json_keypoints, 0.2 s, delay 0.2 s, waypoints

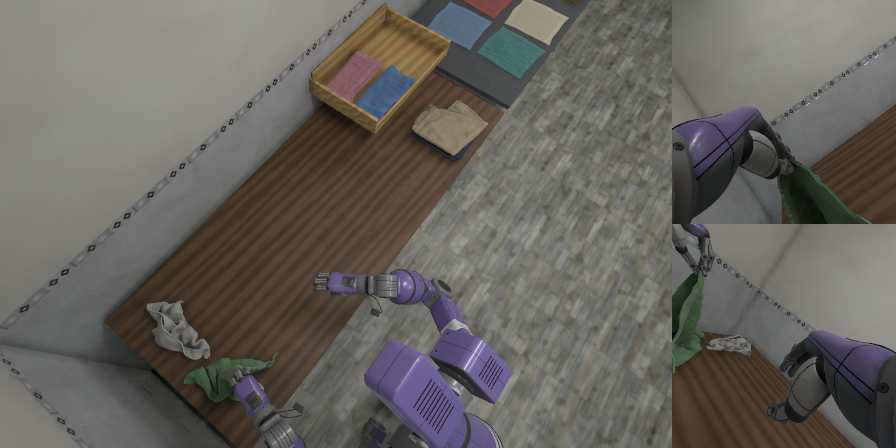R 534 -126 268, 44 24 -87, 76 42 50, 49, tips 15 15 124, 21 79 125, 4 79 125, -13 80 121. L 558 226 312, 64 -12 -76, -75 14 -65, 0, tips 13 -39 125, 22 -49 125, 6 -50 126, -12 -46 122. Base. Camera 312 140 1583, 24 -33 -91, -79 -62 2
{"right": {"points": [481.6, -154.2, 371.7, 507.5, -140.4, 250.3, 560.2, -111.1, 284.8], "thumb": [15.0, 14.7, 124.1], "index": [20.9, 79.1, 125.5], "middle": [4.3, 79.3, 125.2], "ring": [-12.9, 79.5, 121.4]}, "left": {"points": [480.9, 241.1, 403.1, 550.1, 227.6, 305.5, 565.0, 224.8, 318.5], "thumb": [13.4, -38.5, 125.4], "index": [21.6, -48.8, 125.2], "middle": [6.3, -49.7, 125.9], "ring": [-12.4, -46.4, 122.0]}, "base": [0.0, 0.0, 0.000]}

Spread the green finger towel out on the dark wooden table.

{"right": {"points": [475.3, -140.6, 356.1, 504.2, -124.4, 235.6, 555.8, -95.3, 272.0], "thumb": [15.1, 14.5, 124.1], "index": [20.8, 79.2, 125.5], "ring": [-12.9, 79.7, 121.4]}, "left": {"points": [494.1, 218.3, 459.0, 561.7, 207.3, 359.9, 577.2, 204.7, 372.9], "thumb": [19.0, -74.1, 108.2], "index": [19.2, -30.5, 116.3], "middle": [5.2, -38.5, 119.8], "ring": [-12.4, -47.3, 122.0]}, "base": [-0.3, 0.0, 0.000]}
